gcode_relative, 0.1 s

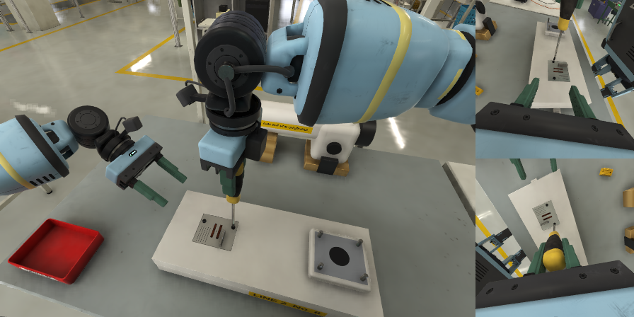R 407 40 231, 0 1 -100, 95 -30 0, 29. L 447 182 138, -28 -80 -53, -95 32 1, 60. Base. Head 6 45. Camera 164 8 526, 71 7 -70, 10 -99 0

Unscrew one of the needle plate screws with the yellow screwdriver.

T1 G91 G1 X-0.6 Y-0.5 Z0.4 A0.1 B-0.1 C-12.7 S0.3
